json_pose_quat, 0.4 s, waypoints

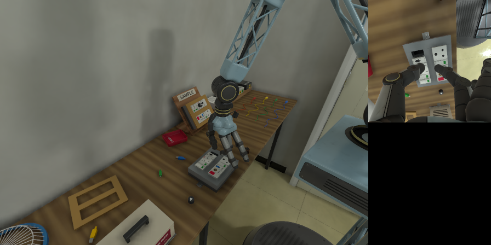R 476 199 917, -1 0 -100, -100 5 1, 22, tips 0 -24 176, 30 123 158, 0 22 178, -30 120 161. Camera 87 687 1431, 67 -52 -53, -62 -79 -2
{"arm": {"position": [0.476, 0.199, 0.917], "rotation": [0.003, 0.687, -0.726, -0.002], "gripper": 0.022, "thumb": [0.000, -0.024, 0.176], "index": [0.030, 0.123, 0.158], "middle": [0.000, 0.022, 0.178], "ring": [-0.030, 0.120, 0.161]}}

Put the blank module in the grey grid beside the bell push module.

{"arm": {"position": [0.580, 0.071, 0.918], "rotation": [0.003, 0.528, -0.849, -0.002], "gripper": 0.033, "thumb": [0.000, -0.029, 0.176], "index": [0.030, 0.125, 0.157], "middle": [0.000, 0.028, 0.178], "ring": [-0.030, 0.121, 0.160]}}
